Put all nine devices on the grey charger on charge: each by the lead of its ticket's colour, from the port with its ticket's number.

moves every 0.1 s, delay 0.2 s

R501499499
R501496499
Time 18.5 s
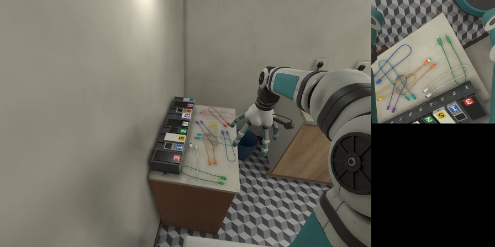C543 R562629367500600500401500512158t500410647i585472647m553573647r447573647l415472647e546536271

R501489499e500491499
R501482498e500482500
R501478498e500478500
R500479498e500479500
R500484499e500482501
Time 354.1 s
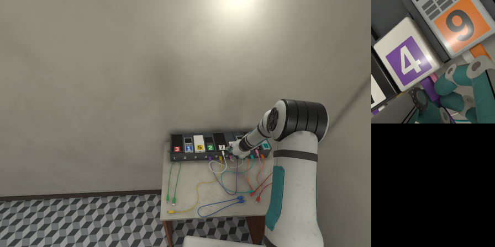C543 R569710407497591541501541409022t500528600i513498631m509513629r492513629l488498631e558570324

R501499502t500500499
R501499498i496499498m498497498r502496498l504500498
R501500498i496500497
Ri496501497r503498498l504501497
Rt500500499
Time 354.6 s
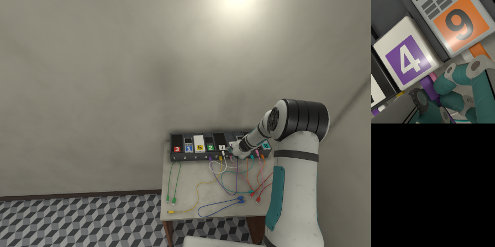C543 R569710405497591542501542409022t500528599i513497631m510512629r492511629l488497632e559569323

Rr503498499
Rt500500501i502499500m501502500r498502500l498499500
Rr499502500
Rt500500502
Ri504499503m503503503r498504503l496499503
Rt500500499i504498503m502504503l496498503
Rt500499499i504498503m502504503r497503503l496498503
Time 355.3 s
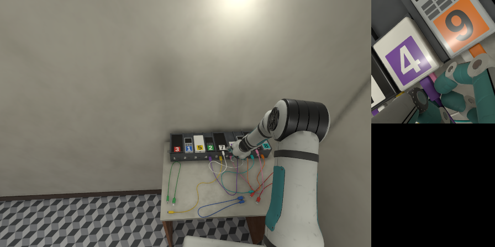C543 R570710406497591542501542409024t500528600i515496631m511513629r491513629l486496632e559569322

Ri504498503m502504503r497503503l496498503
Rt500500499i504498503m502504503r497503503l496498503
Ri504498503m503504502r497504503l496498503
Ri505498502m503504502r497504502l495498502
Rt500500501i505498502m503504502r497504502l495498502
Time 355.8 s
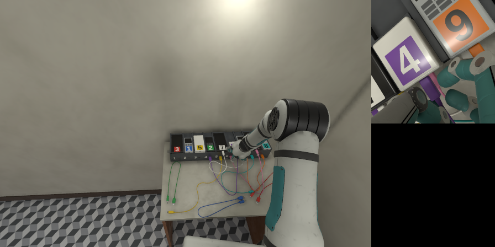C543 R570710405497591542501542409032t500527599i521493636m514519634r487518634l480494636e559569322

Ri505498502m503504502r497504502l495499502
Rt500500502i505498502m503504502r497504502l495499502
R501498498i520494506m512517506r488516506l480494506
R501495495i520494506m512517506r488517506l480493506
R501491491i521494505m512517505r488517505l479493505
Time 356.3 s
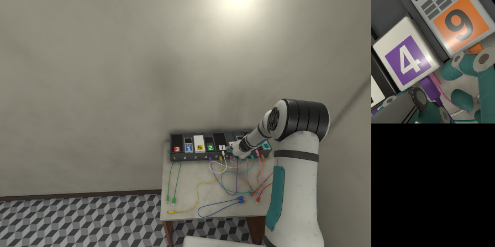C543 R570710405497591542501542409042t500528600i528491639m518525637r483524637l473492639e559569322

R501483487i521493502m511515503r488516503l479492503
R501476484i521493501m509512502r490513502l478492501
R501471483i517494501m507510502r492511502l480493500
R501469484i512496501m506508502r494508502l485495500
R501471487i508497501m505507502r495507502l490497501
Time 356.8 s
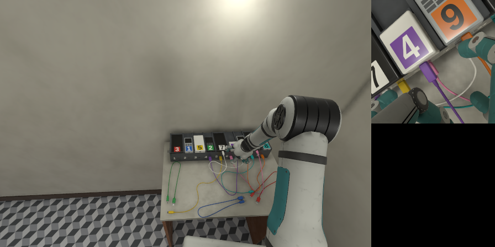C543 R570703400497591542501542409079t500528600i556482645m534547644r466546644l445482646e558563317

R501477490i508497501m505506502r495506501l493498501
R501487495i508497500m505506501r495507501l493498501
Ri508497500m505506501r495506501l493498500
R501499499i507498500m505507500r496506501l493498500
Rm504507500r496506500
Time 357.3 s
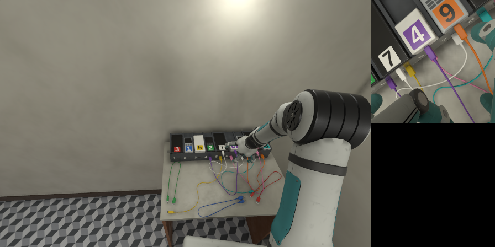C543 R570690395497591542501542409097t500528600i573476647m542558647r458557646l427476647e556553307

Rm504506500r496506500
hold
Rt500491528i467511492m481474492r518475492l533511492
Rt500476544i447517467m468456467r532456467l553517467
Rt500474540i452516461m470459461r530460461l548516461
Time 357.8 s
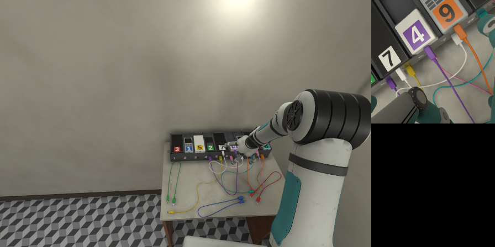C543 R570690395497591542501542409113t500528600i580474647m549567647r451567647l420474647e556553307

Rt500480521i476508467
Rl506502485
hold
Rt500498501r500499499
hold
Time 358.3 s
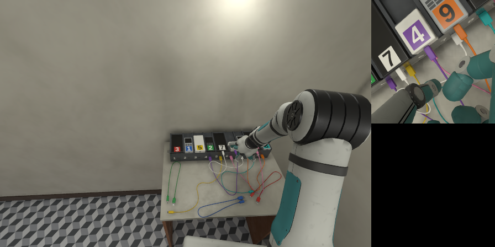C543 R570690395497591542501542409021t500501646i526492609m516522609r484523609l474492609e556553307

hold
Rt500516484i492502503l508503503
Rt500521479i494502504l506502504
Rt500519479i502499507l498499507
Rt500512479i506498508l494498508
Rt500508480i507498508l493497508
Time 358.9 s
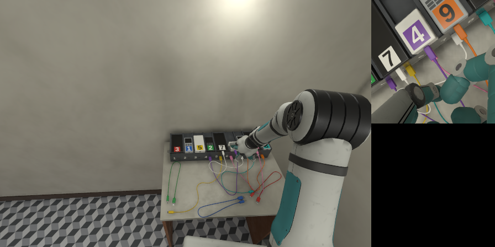C543 R570690395497591542501542409031t500517631i521493611m516522608r484522608l479493612e556553307

Rt500506480i505498507l495498507
Rt500503485i504499507l496499507
Ri504499506l496499506
Ri503499506l497499506
Ri504499506l496499506
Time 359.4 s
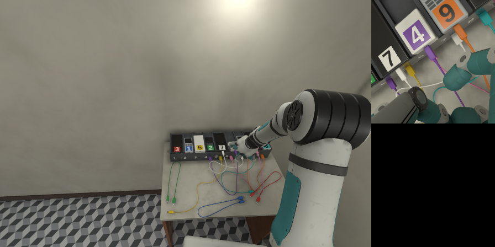C543 R570690395497591542501542409038t500528603i530490623m516522608r484522608l470490623e556553307

Ri504499506l496499506
Ri504498506l496499506
R501499498i504498505l496498505
R502499491501504501500i505498505l495498505
R504499483501509502500i505499505l495498505
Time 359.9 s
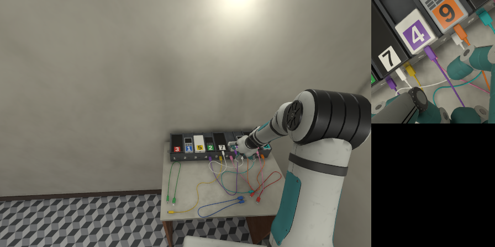C543 R570690395497591542501542409038t500528601i536488632m516522608r484522608l464489632e556553307

R505502477501513502500i505499505l495498505
R505507475500515502500i505498505l495498505
R505510475500516502500i506498504l494498504
R506511473500519500500i506498504l494498504
R506512470499521498500i506498504l494498504
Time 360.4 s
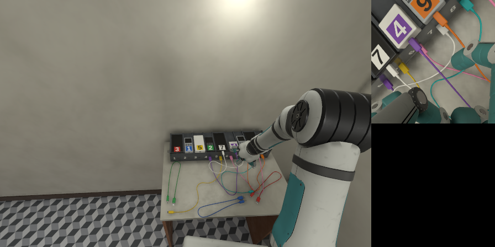C543 R572691386502590543483542411038t500528601i542486639m516522608r484522608l458486639e556551304

R505512473498520497500i506498504l494498504
R504511477497517497500i506498503l493498503
R504510478496516497500i507498503l494498503
R505509478496516497500
R505511474495520496500i503499501
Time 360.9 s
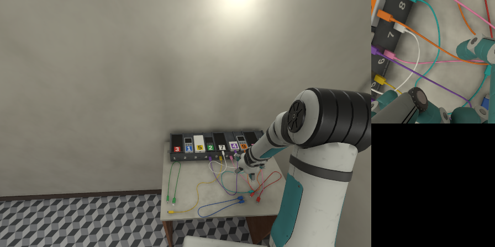C543 R575698372521591536452541422038t500528601i552483645m516522608r484522608l447483645e553550304

R507514469492525494500l499500500
R508516465490528494500
R509519460487531495500
R509521458486532496500
R507519468488525497500
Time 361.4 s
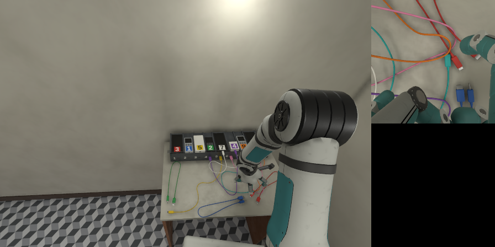C543 R579705355539592509425537445038t500528600i556482647m516522608r484522608l444482647e550555311

R505515480492516499500
R503508490496507500500
hold
R500499499500500500500
hold
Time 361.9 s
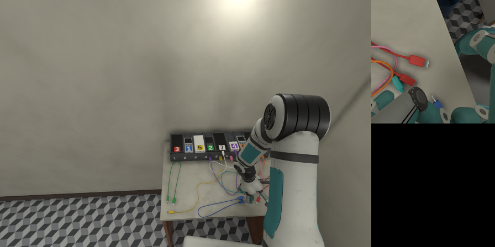C543 R581713342540589481412533466038t500528600i556482647m516522608r484522608l444482647e551562317

R501502500
R503512499
R503521498
R502522499
R501518499
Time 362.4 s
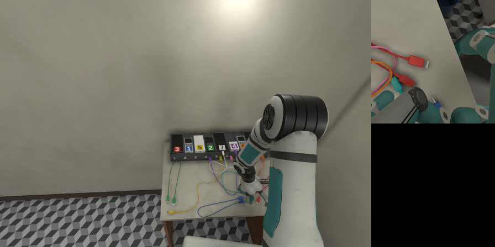C543 R582716342540589480412533466038t500528600i556482647m516522608r484522608l444482647e552564319

R501512499
R500507499
R497503499
R495502497l497501501
R492501496l495504501
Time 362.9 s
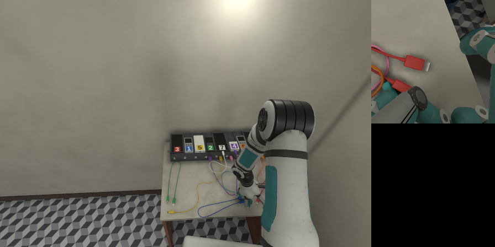C543 R582724342541589481412533466038t500528600i556482647m516522608r484522608l445481646e553571325

R488501496l493508501
R487501496l492511501
R487500496l495509500
R487499497l501500500
R489499497l504496500
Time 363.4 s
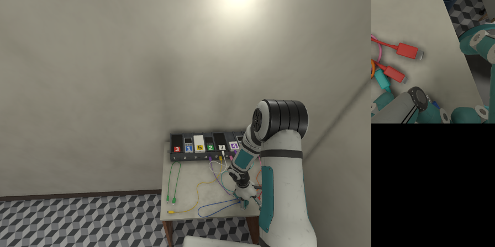C543 R577725341541589481412533466038t500528600i556482647m516522608r484522608l440485647e549571325

R494498498l505494500
R498497499
R500495499
R501494499
R501495499
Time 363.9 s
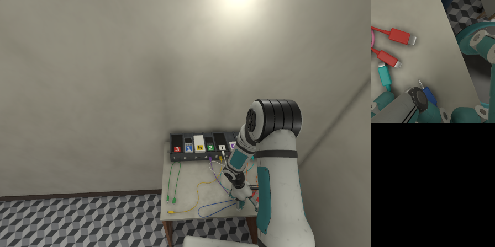C543 R572724340541589481412533466038t500528600i556482647m516522608r484522608l443482647e546570324

hold
hold
R501499498500501501500t500500501
R502496491500504503500t500500499
R504493487500507506500t500500499
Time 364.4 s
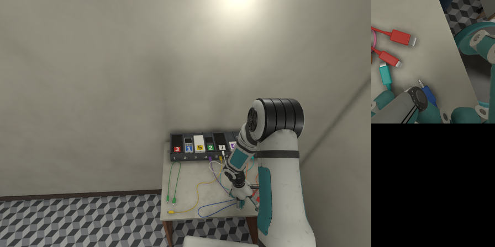C543 R572723340540589481412533466038t500528601i556482647m516522608r484522608l443482647e546569324

R511493497505514512500
R516495514511521517500
R516498531515520517500t500500501
R510502540516515514500t500500502
R505506534513510509500
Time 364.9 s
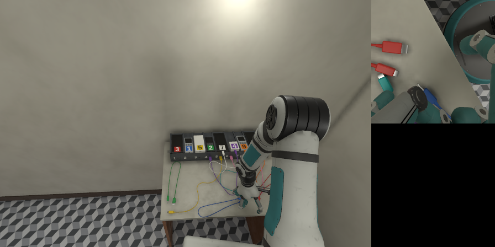C543 R576720342517597484401516493038t500528600i556482647m516522608r484522608l443482647e559564318

R502509522509505504500t500500499
R500506510t500500499
hold
hold
hold
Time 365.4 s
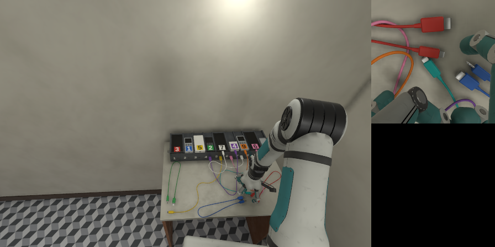C543 R578724356505600499400505507038t500528600i556482647m516522608r484522608l443482647e563567319

Rt500500501
hold
R499500498t500500499
Rt500500499
hold
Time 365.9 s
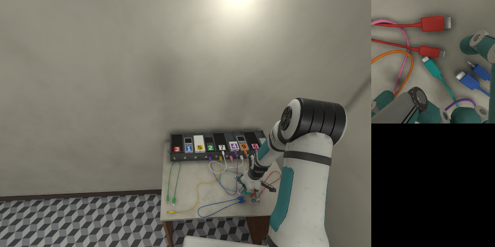C543 R578724356505600499400505507038t500528601i556482647m516522608r484522608l443482647e563567319

hold
Ri494502500l506502500
Rt500500502i498501501l502501501
Rt500500501i498501501l502501501
Rt500500499i494502499l506502499
Rt500500499i494502500l507502500
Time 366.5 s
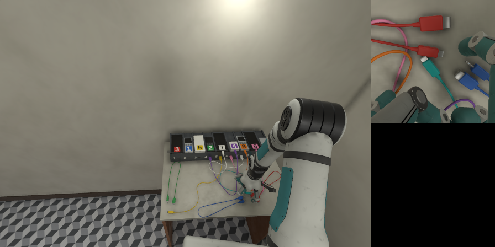C543 R577724355505600499400505506038t500528600i553483647m516522608r484522608l446483647e563567319

Ri494502499
Ri494502499l506502499
Ri494502499l506502499
Rt500500501i494502499l506502499
Ri494502499l506502499
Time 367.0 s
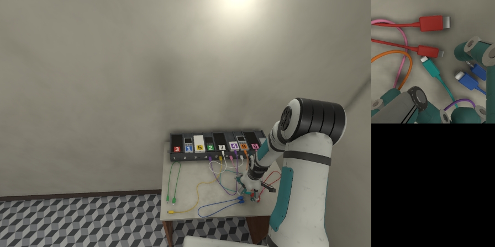C543 R577724355505600499400505506038t500528600i546485646m516522608r484522608l454485647e563567319

Rt500500499i494502499l506502499
Rt500500499i494502499l506502499
R500500499i490503497l510503497
R500507498i491503497l510503497
R501514498501501501500i491503497l509503497
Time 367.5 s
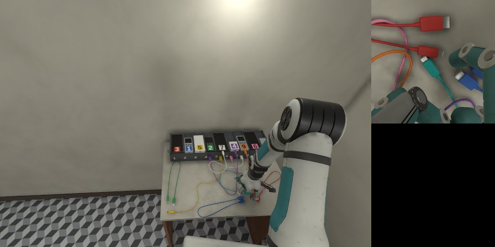C543 R577724355505600499400505506038t500528600i539488645m516522608r484522608l461488646e563567319

R501513498501502501500i491503496l509503496
R501509498i491503496l509503496
R500508498i491503496l509503496
R500508498500501500500i491503495l509503495
R500506499i492503495l508503495
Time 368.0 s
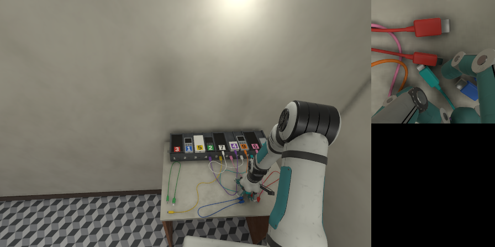C543 R577730355504600500400504508038t500528600i524492639m516522608r484522608l476493640e565572323

R500504499i492502495l508502495
Ri492502495l508502495
Ri492502494l508502494
Ri493502494l508502494
Ri493502494
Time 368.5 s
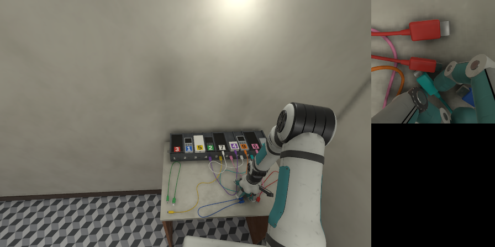C543 R577732355504600500400504509038t500528600i513496633m516522608r484522608l488496633e565573324

hold
R500497499
R499494499
R499491499
R500487499
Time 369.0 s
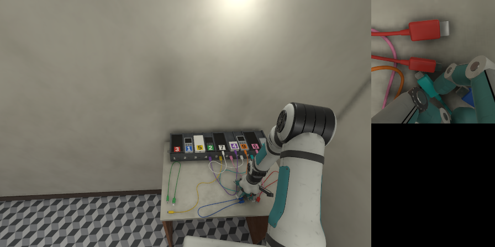C543 R577732354504600500400504509038t500528600i513497632m516522608r484522608l488497632e565572323

R505484499
R510482498
R515483498
R517486498
R518490498
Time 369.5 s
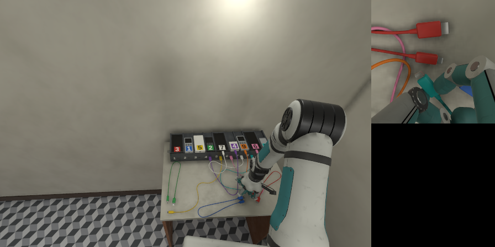C543 R580724354504600500400504509038t500528600i513497632m516522608r484522608l488497632e566566318

R516493498
R509496498
hold
hold
R500500499m495493503r505493503
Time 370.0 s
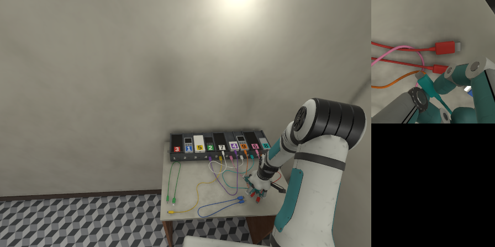C543 R587720354504600500400504509038t500528600i513497632m516522608r484522608l488497632e568565315

hold
Rm501502507r499502507
Rm507509509r493509509
Rm508511510r492511510
Rm506508508r494508508
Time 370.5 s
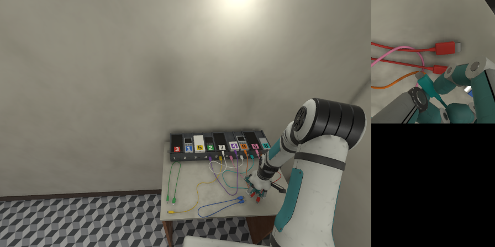C543 R587720354504600500400504509031t500528600i513497632m512517612r487517612l488497632e569565315

Rm504505507r496505507
Rm503504506r497504506
Rm503504506r498504506
hold
hold
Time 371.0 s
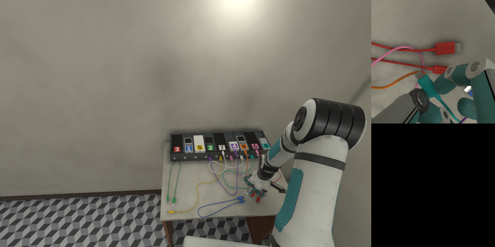C543 R587720354504600500400504509050t500528600i513497632m521529625r479529625l488497632e569565315

R500497499m501502503r498502503
R500495499
Rm501502503r498502503
Rm501502503r498502503
Rt500500499m502502503
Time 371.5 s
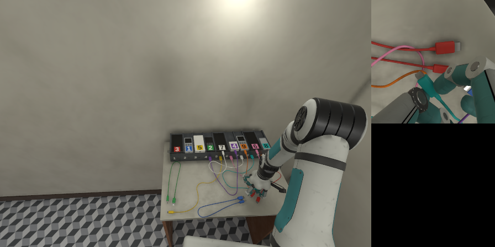C543 R587719354504600500400504509057t500528600i513497632m524533631r476533631l488497632e568564315

Rm502502503r499502503
Rm498496502r503497502
Rm497497502r503497502
Rm497497502r502496502
Rt500500501m497497502r502496502
Rm498496502r502496502
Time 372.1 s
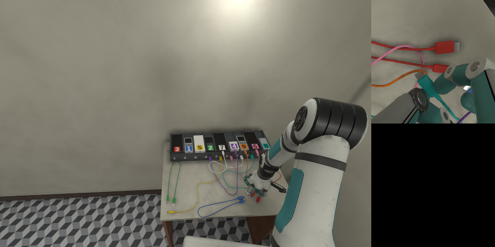C543 R587719354504600500400504509056t500528599i513497632m524533635r477533635l488497632e568564315

Rm497496501r503496502
Rm497495500r504496501
Rt500500499m496495500r504495500
Rm496495499r504494499
hold
